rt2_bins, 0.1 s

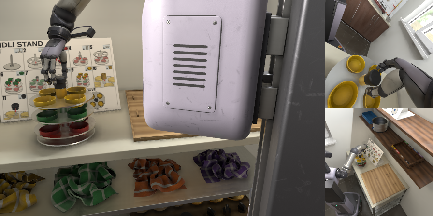R 508 -246 186, 1 -1 -100, -10 100 -1, 53, tips 12 7 104, 20 72 106, 5 73 106, -9 34 55. Base. Camera -21 400 384, 28 -89 -35, -95 -30 0

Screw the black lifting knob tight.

0 128 128 128 128 127 129 88 128 128 128 128 128 128 128 128 128 128 128 128 128 128 128
